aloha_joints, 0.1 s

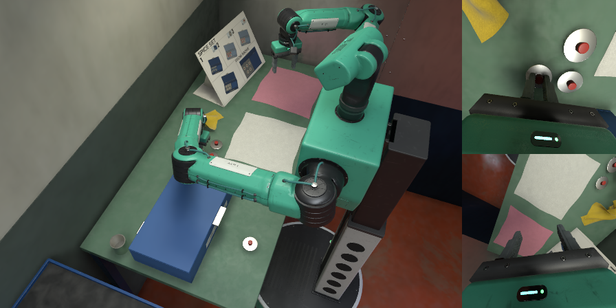R joints 84 92 -66 137 -76 102 -84, 342 -404 1180, -1 0 -100, 76 65 -1, 73. L joints 80 -2 -110 64 -91 68 -22, 612 -96 876, 0 0 -100, -100 -1 0, 16. Torso joints 742. Base. Camera 84 794 2135, 24 -57 -78, -93 -37 -1
[1.394, -0.038, -1.923, 1.114, -1.581, 1.184, -0.380, 0.15, 1.460, 1.599, -1.151, 2.386, -1.332, 1.783, -1.459, 0.66, 0.742, 0.000, 0.000, 0.000]

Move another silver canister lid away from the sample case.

[1.394, -0.039, -1.923, 1.111, -1.580, 1.185, -0.382, 0.35, 1.460, 1.599, -1.151, 2.386, -1.332, 1.783, -1.459, 0.66, 0.743, 0.000, 0.000, 0.000]
